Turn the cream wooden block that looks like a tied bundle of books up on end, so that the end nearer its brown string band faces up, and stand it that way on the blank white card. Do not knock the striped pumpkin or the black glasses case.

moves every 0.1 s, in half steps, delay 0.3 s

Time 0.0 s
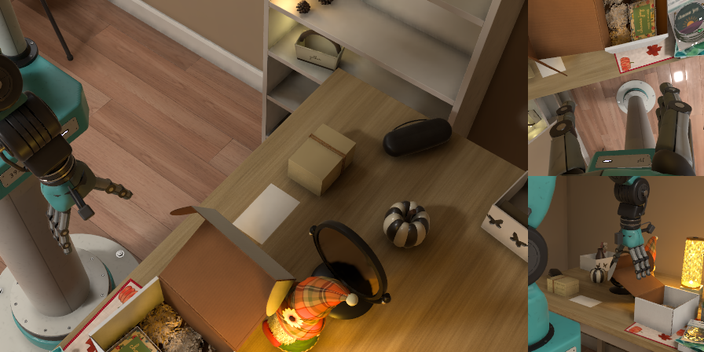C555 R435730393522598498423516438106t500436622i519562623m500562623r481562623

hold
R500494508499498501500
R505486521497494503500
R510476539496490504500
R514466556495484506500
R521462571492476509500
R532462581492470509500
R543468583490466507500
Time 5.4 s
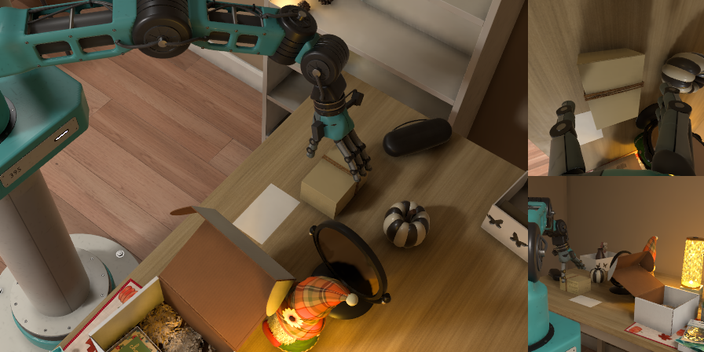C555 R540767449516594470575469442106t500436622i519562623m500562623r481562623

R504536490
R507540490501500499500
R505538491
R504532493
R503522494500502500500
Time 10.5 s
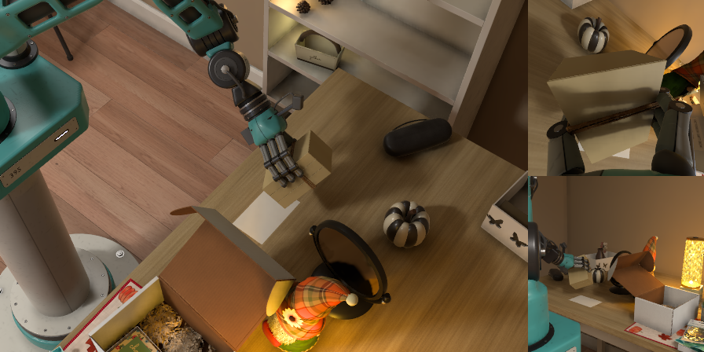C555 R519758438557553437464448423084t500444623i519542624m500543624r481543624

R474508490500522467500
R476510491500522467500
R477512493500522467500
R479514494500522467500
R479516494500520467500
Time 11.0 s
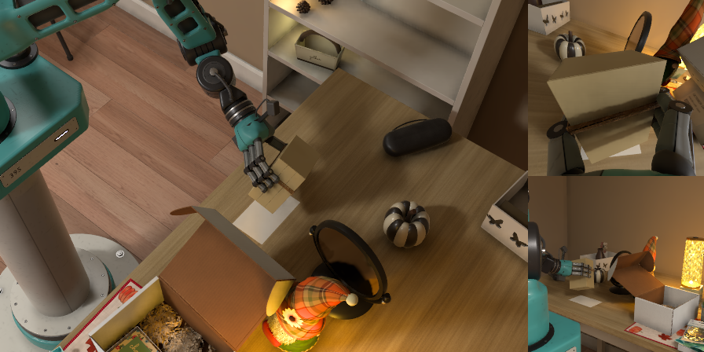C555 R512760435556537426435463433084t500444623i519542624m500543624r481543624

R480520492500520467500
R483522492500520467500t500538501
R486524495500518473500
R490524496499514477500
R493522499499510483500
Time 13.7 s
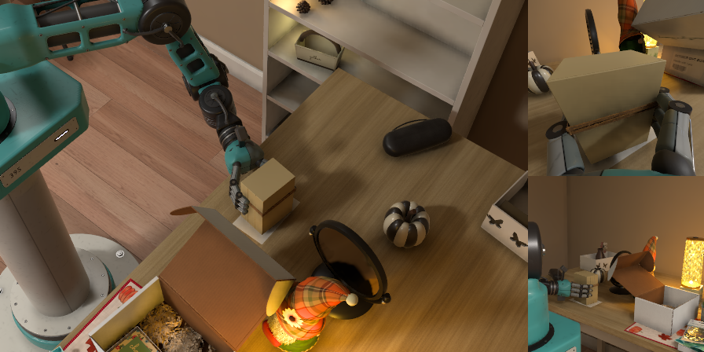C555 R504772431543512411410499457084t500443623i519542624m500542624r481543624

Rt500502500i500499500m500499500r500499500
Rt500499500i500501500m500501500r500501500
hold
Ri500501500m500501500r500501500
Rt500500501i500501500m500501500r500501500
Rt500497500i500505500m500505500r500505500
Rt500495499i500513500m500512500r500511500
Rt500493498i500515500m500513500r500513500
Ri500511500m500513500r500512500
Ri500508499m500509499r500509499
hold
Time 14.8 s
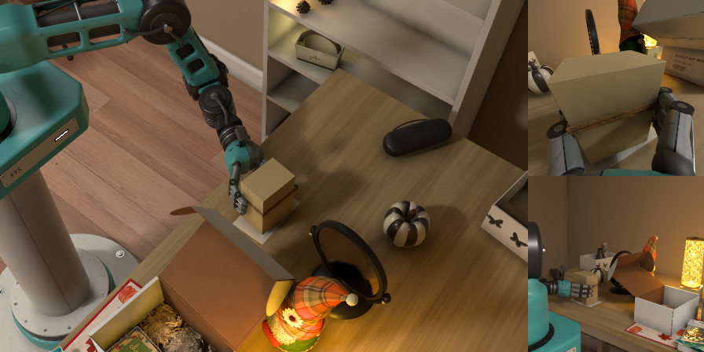C555 R504772431543512411410500457096t500438622i519549624m500549624r481549624

R499500504t500501500
R495496514503500503500t500502501i500501500
R490490526509500505500t500502501
R483484536516500509500t500502501
R479480543523502513500
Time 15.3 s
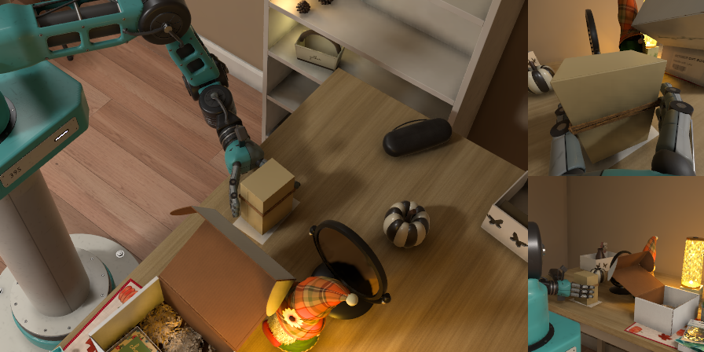C555 R504772431543512411410499457106t500433621i519562623m500562623r481562623

R477476546529502516500
R477474546532500516500
R479472543535500515500
R481472542533500514500
R481472542527500512500
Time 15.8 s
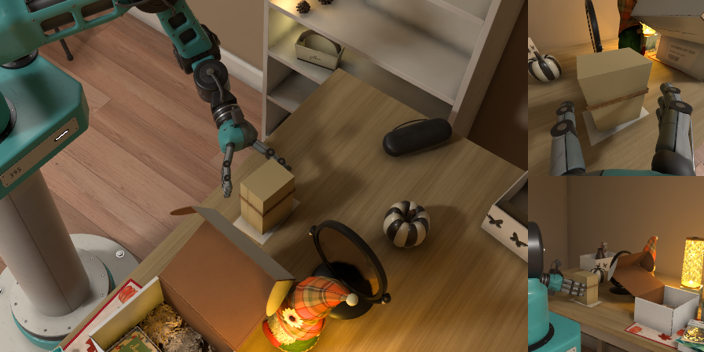C555 R500768441541530414410498457106t500435622i519563623m500562623r481562623

R482474538520500508500
R486478530512500505500
R490484520
hold
hold
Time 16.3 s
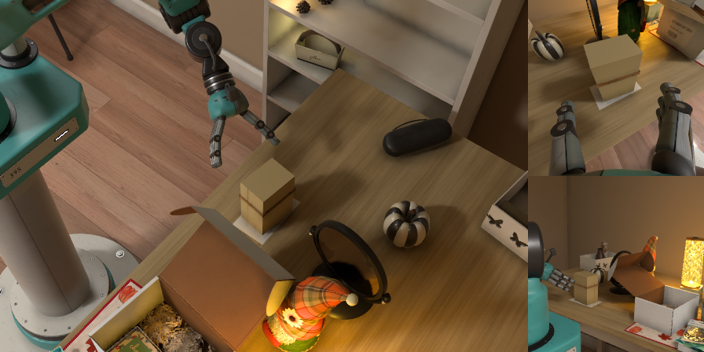C555 R494761452536555425410500456106t500436622i519563623m500562623r481562623

hold
hold
hold
hold
hold
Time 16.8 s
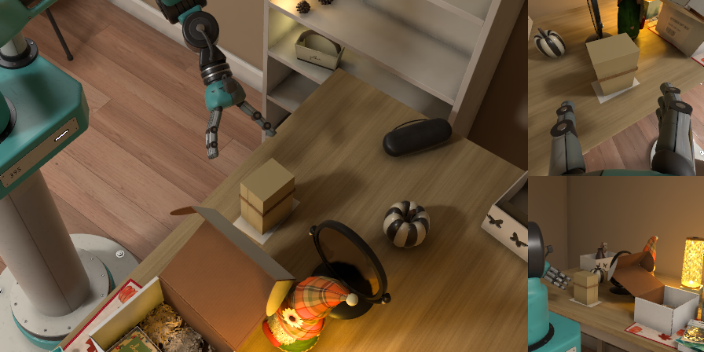C555 R493759455536557426410499456106t500436622i519563623m500562623r481562623

hold
hold
hold
hold
hold
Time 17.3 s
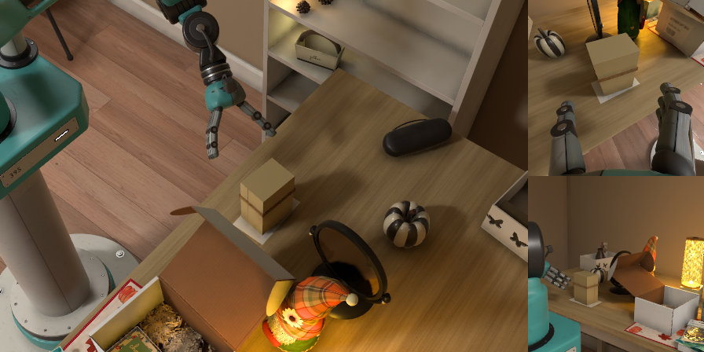C555 R493759455536557426410499456106t500436622i519563623m500562623r481562623

done
